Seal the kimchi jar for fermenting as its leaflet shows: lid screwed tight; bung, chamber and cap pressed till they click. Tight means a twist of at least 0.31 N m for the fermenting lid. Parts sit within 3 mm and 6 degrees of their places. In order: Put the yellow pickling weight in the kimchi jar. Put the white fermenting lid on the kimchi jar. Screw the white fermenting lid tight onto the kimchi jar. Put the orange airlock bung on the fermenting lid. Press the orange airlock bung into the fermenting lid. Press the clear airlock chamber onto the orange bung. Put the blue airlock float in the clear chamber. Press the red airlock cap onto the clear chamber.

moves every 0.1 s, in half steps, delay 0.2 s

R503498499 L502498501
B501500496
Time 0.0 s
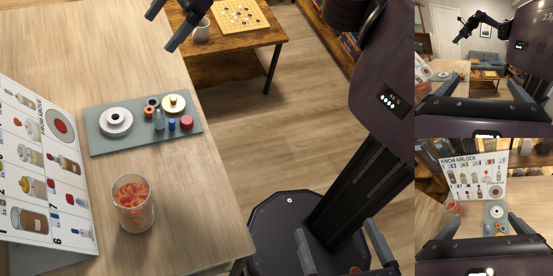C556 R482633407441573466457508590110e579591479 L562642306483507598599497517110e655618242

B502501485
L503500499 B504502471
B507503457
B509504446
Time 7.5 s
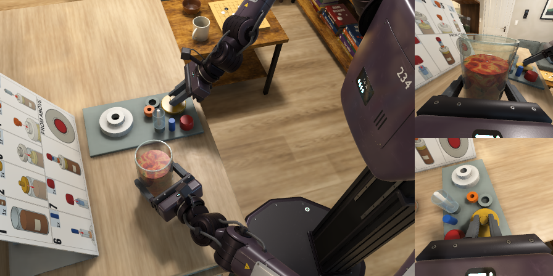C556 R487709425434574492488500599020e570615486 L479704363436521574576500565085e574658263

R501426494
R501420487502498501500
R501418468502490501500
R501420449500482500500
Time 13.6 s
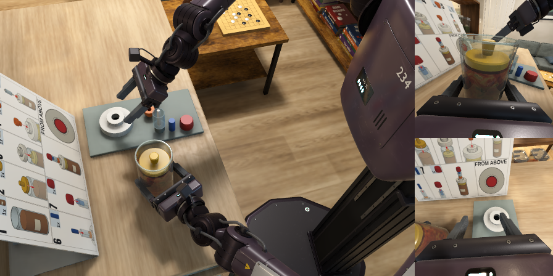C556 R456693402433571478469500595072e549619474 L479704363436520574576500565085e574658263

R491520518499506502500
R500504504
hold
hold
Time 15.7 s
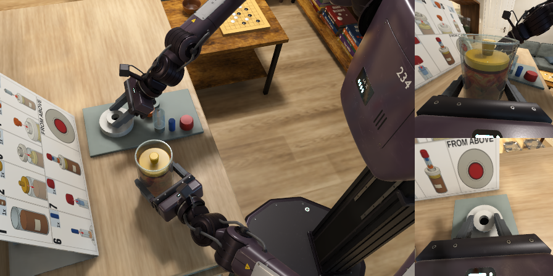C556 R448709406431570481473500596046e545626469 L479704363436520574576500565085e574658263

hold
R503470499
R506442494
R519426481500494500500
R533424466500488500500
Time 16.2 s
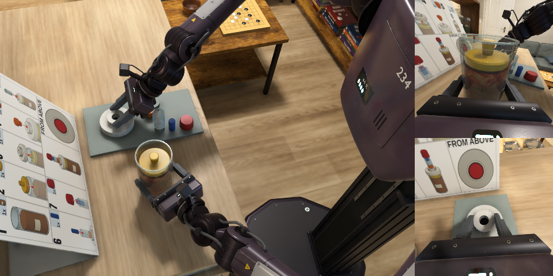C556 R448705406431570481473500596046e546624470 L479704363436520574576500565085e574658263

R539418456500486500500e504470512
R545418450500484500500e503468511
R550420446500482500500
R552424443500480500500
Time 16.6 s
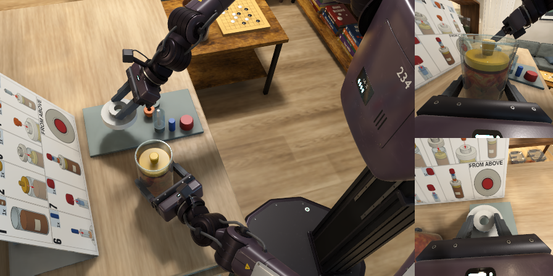C556 R455688398433570475465500594046e548617474 L479704363436520574576500565085e574658263

R556430436500480500500
R561442432500480500500
R566460428500482500500
R571474424500484500500
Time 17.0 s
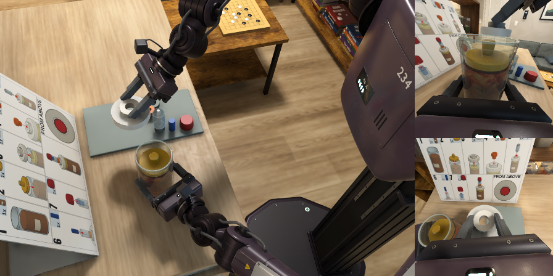C556 R467672385437570465451500587046e548613475 L479704363436520574576500565085e574658263

R570488426500484500500
R562498435500484500500
R542510455500490500500
R523518479498496499500
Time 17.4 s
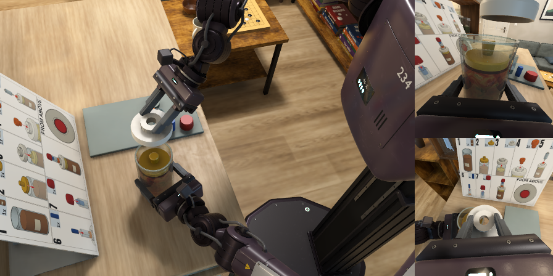C556 R482667368442570458441500580046e543614470 L479704363436520574576500565085e574658263

R510514492
hold
hold
hold
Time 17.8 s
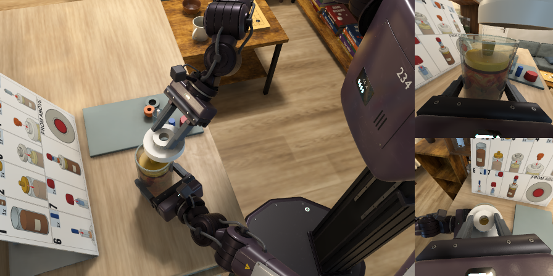C556 R486670364444570456438500579046e542616469 L479704363436520574576500565085e574658263

R493498493e489494488
R482500484
R478506479
R480508483
R489508488
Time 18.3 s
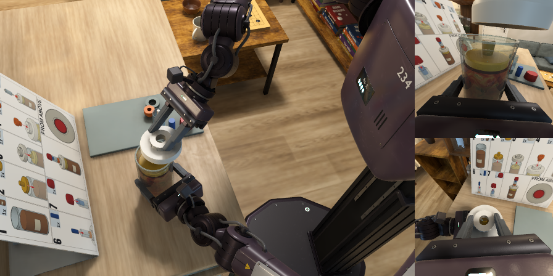C556 R483671362444570456438501579046e539616466 L479704363436520574576500565085e574658263

R496510495
R501514498
R503516499
R503514499
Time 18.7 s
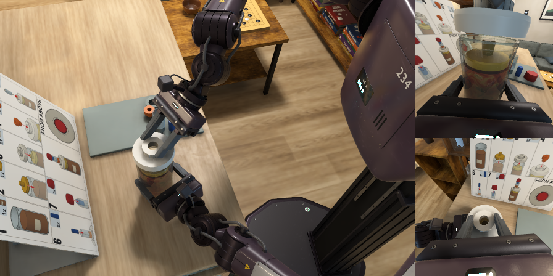C556 R480673359444570456438500579046e538617464 L479704363436520574576500565085e574658263

R503508499503500499500
hold
R502502501
hold
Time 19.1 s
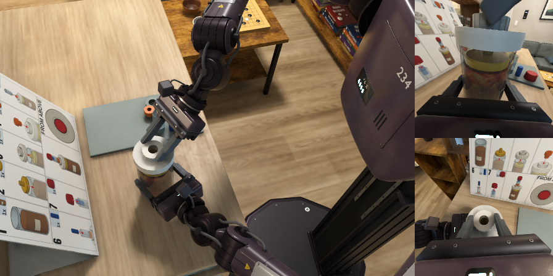C556 R480676359444570456438500579046e537618464 L479704363436520574576500565085e574658263

hold
R502500501500500500520
R502498501501498498500
R501498498515490483500
R500498496530480467500
R500498493543464458500
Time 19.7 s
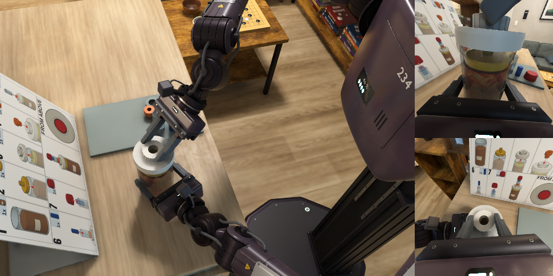C556 R480676359446572456437500577046e535617462 L479704363436520574576500565085e574658263

R504500493553448457500e429438383
R509500496554436463500e439410368 Le497498501
R512502503550432472500e460394364
R510502511540440485500e483400383
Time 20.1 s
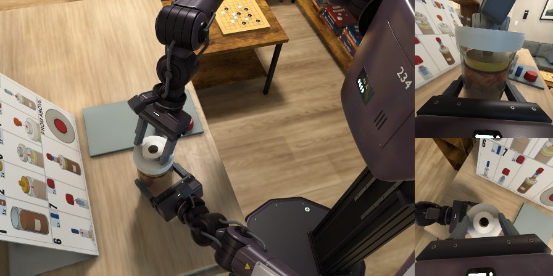C556 R480677358484595475415499553066e521603438 L479704363436520574576500565085e574658263

R506500513528450494460e499424415 L502498501498500499500
R503498511515470498460
R503500507506492499460
R502502504500500500460
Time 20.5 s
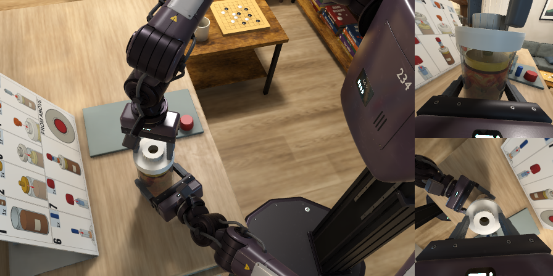C556 R481677360500600499401500513066e520586421 L479704363436520575576500565085e574658263

R504500500500500500460
R503500499500500500490
R503500499500504500490
R504502500500526500490e501494494
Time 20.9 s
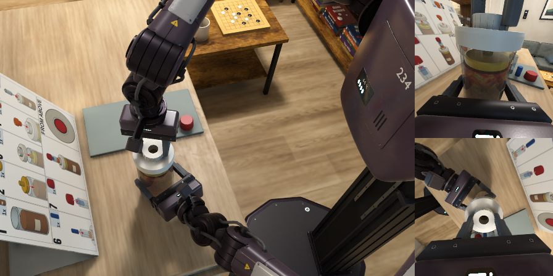C556 R481677360500600500401500511046e519586420 L479704363436520574576500565085e574658263

R503506502500554500500e501494494
R503506502500578500500e500498493
R503506502500594500500e498506496
R503506502500600500500e498508496
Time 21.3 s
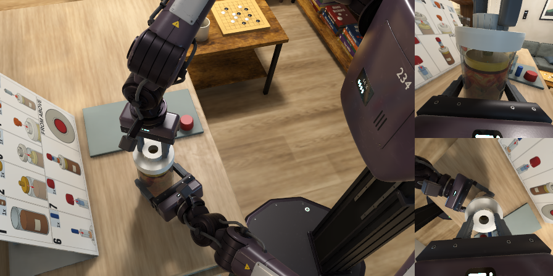C556 R481677360500600500408500539046e520585420 L479704363436520575576500565085e574658263

R504506500500602500500e498510496
R504506500500602500500e499506494
R504506500500602500500e500500493
R504506500500602500500e499504494
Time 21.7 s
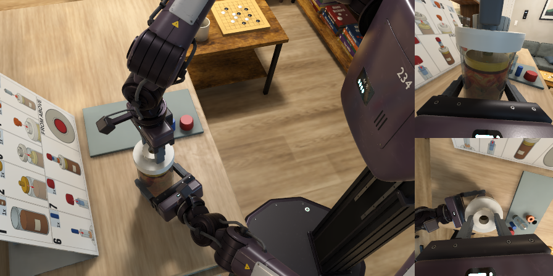C556 R481678360500600500460500592046e520585420 L479704363436520575576500565085e574658263

R504506500500602500500e498508496
R504506500500602500500e498508496
R504506500500602500500e497508493
R504506500500602500500e497508493
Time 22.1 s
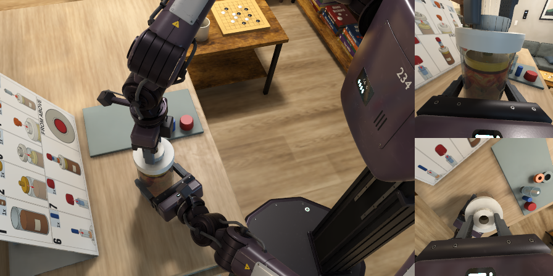C556 R481678360500600500536500593046e520585420 L479704363436520575576500565085e574658263

R504506500500602500500e497506489
R504506500500602500500e498506492
R504506500500602500500e498506492
R504506500501602498500
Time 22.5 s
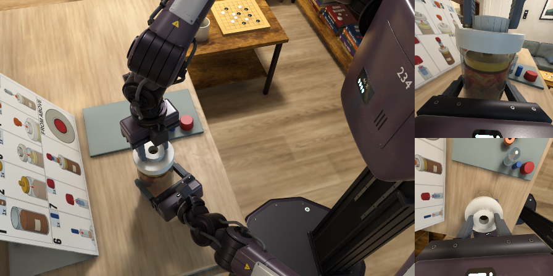C556 R481678360500600500591500542046e520585420 L479704363436520575576500565085e574658263

R503506499501602498500e498506492
R503506499500602500500e499500490
R503504499500602500500e498504492
R503504499501602498500e499506494
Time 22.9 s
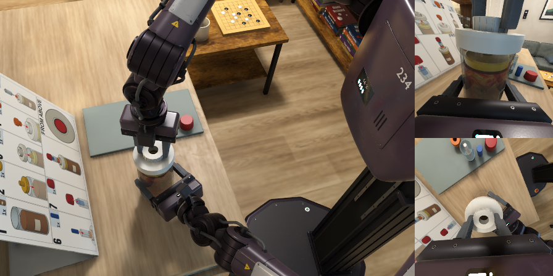C556 R482678360500600500594500466046e520585420 L479704363437520575576500565085e574658263

R503502499500600500500e499500490
R503502499500586500500
R503500499500566500514
R502500501500538500500
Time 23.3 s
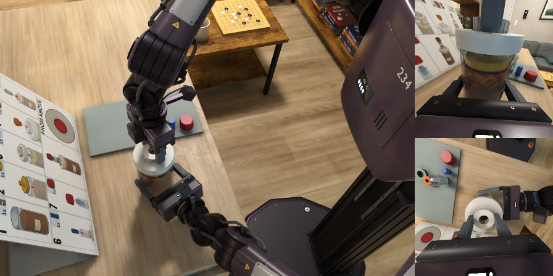C556 R482678360500600500545500411046e520586420 L479704363436520574576500565085e574658263

hold
hold
hold
hold
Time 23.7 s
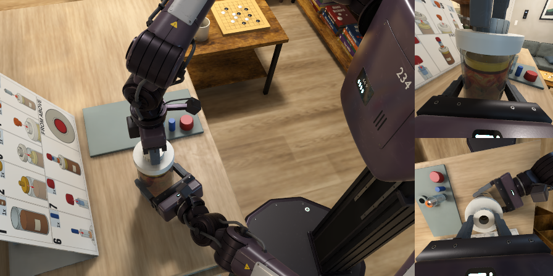C556 R481678360500600500524500403059e519587420 L479704363436520574576500565085e574658263

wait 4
R503498502
hold
R503498502
hold
hold
R503498502500474500500
R503498502500444500500
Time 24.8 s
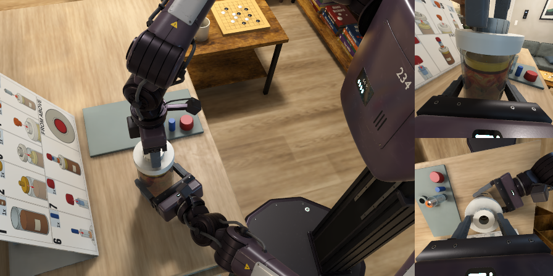C556 R482678360500600500524500403060e519587421 L479704363436520574576500565085e574658263

R502498501500420500500e504480486
R502500501500404500500
R502498501500398500500
R503498502500398500500e507476485
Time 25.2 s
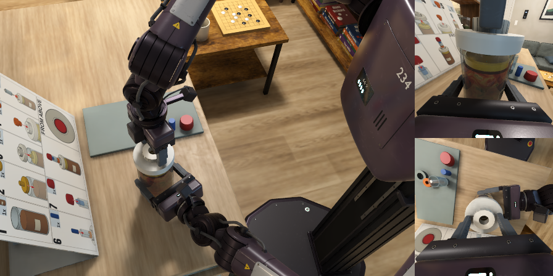C556 R482678360500600500573500432060e520583419 L479704363436521574576500565085e574658263

R503498502500396500500
R502498501500396500500e509474482
R502498501500398500500
R503498502500398500500e504492490
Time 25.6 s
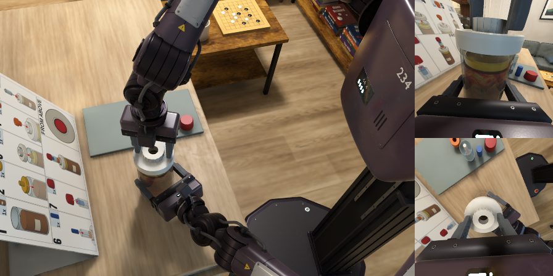C556 R482678360500600500600500504060e522577416 L479704363436520574576500565085e574658263

R503500502498396499500e499502497
R501500503498396499500e499502497
R501498503499398502500e499502497
R503498502499398502500e499502497
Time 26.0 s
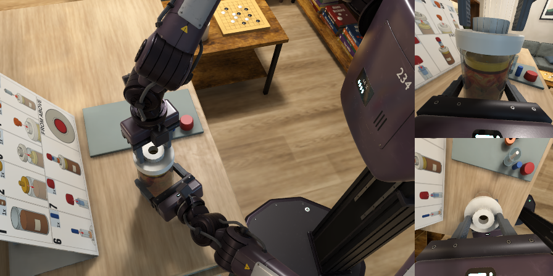C556 R482678360501600500567500575060e523575415 L479704363436521574576500565085e574658263

R503498502500396500500e498504496
R502498501500396500500e498506496 L502498501
R502498501499398502500e499504494
R503498502499400502500e499502494
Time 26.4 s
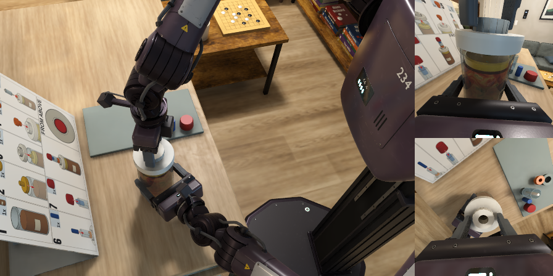C556 R482678360500600500493500600060e523575416 L479704363436520574576500565085e574658263

R503498502500414500500e498506496
R502500501500432500500
R502500501500462500500
hold
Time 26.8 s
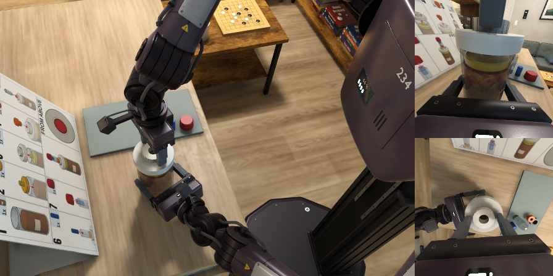C556 R482678360500600500434500575060e523575415 L479704363436520574576500565085e574658263

hold
R503498502500500500460
R502498501500500500460
R502498501500500500460
R503500502500500500460
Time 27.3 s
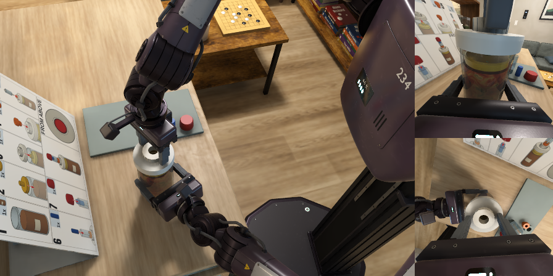C556 R482678360500600500430500571060e523575415 L479704363436520574576500565085e574658263

R503500502500500500490
R503500502500500500490
R503500502500504500490
R503502502500526500500
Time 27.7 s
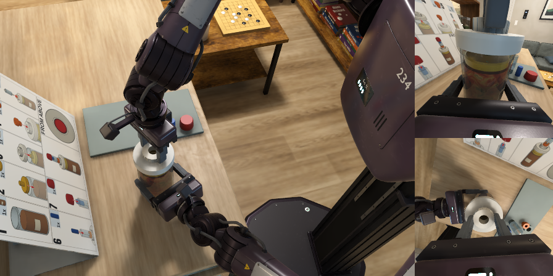C556 R482678360500600500430500571046e523575415 L479704363436520574576500565085e574658263

R503502502500552500500
R503504502500574500500
R503506502500590500500
R503506502500596500500
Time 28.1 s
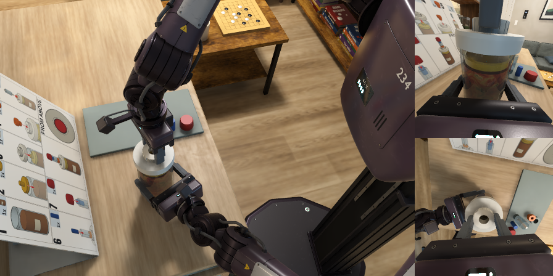C556 R482678360500600500459500591046e522578417 L479704363437521574576500565085e574658263

R503506502500596500500
R503506502500596500500
R503506502500598500500
R505506503500598500500e494522501
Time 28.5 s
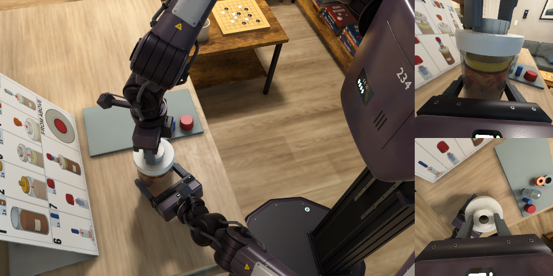C556 R482678360500600500530500595046e520584419 L479704363437521574576500565085e574658263

R505506503500598500500e498506496
R505506503500598500500e497508493
R505506503500596500500e498504492
R505506503500596500500
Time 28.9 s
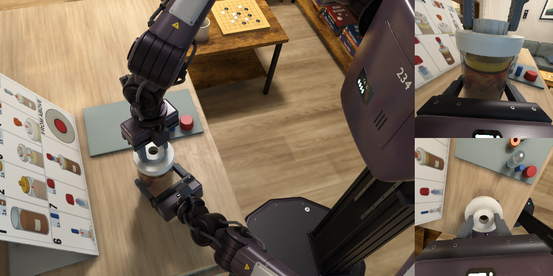C556 R482678360500600500587500550046e520586420 L479704363437521574576500565085e574658263

R505506503501598498500e498506492
R505506503501598498500e498506492
R505506503500596500500e499504494
R505506503501596498500e498506492
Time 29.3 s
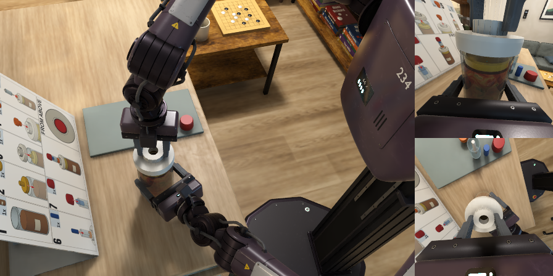C556 R481679360500600500598500478046e519586420 L479704363437521574576500565085e574658263

R505506503501592498500e498504492
R505506503501570498500
R505506503501546498500
R505506503501544498500e498512496
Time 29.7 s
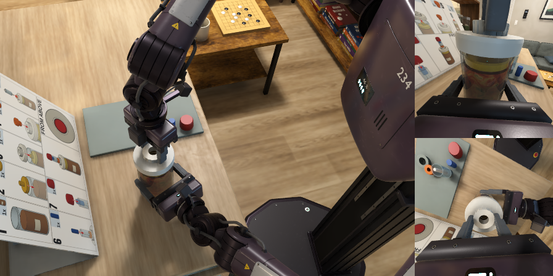C556 R481679360500600500566500425046e519586420 L479704363437521575576500565085e574658263

R505506503501554498500e501498491
R505506503501556498500
R505506503501548498500
R505506503501530498500
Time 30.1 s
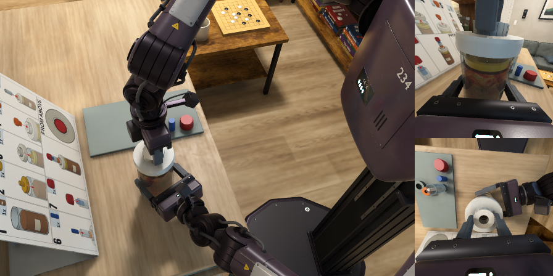C556 R481679360500600500536500407046e520586420 L479704363438521575577500564085e573658263

R503506502500518500500
hold
hold
R502498501500500500500
